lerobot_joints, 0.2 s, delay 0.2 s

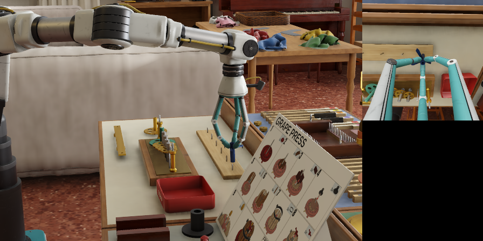R joints 107 48 -117 58 -74 77 -46, 680 -401 94, 0 0 -100, -61 -80 0, 9, tips 0 -10 199, 9 6 199, -10 6 200. Torso joints 256. Camera 84 -1965 616, 26 93 -26, 96 -28 -2
{"j1.pos": 107.1, "j2.pos": 48.0, "j3.pos": -116.9, "j4.pos": 57.7, "j5.pos": -74.2, "j6.pos": 77.4, "j7.pos": -46.3, "grip.pos": 5, "thumb_x.pos": 0.0, "thumb_y.pos": -9.8, "thumb_z.pos": 199.0, "index_x.pos": 9.3, "index_y.pos": 6.0, "index_z.pos": 198.6, "middle_x.pos": -10.0, "middle_y.pos": 6.1, "middle_z.pos": 199.5, "t1.pos": 256.4}

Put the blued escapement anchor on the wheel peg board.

{"j1.pos": 106.3, "j2.pos": 48.0, "j3.pos": -116.9, "j4.pos": 57.6, "j5.pos": -74.2, "j6.pos": 76.7, "j7.pos": -46.4, "grip.pos": 0, "thumb_x.pos": 0.0, "thumb_y.pos": -3.4, "thumb_z.pos": 196.5, "index_x.pos": 1.2, "index_y.pos": 2.2, "index_z.pos": 195.9, "middle_x.pos": -0.6, "middle_y.pos": 0.9, "middle_z.pos": 195.7, "t1.pos": 256.4}
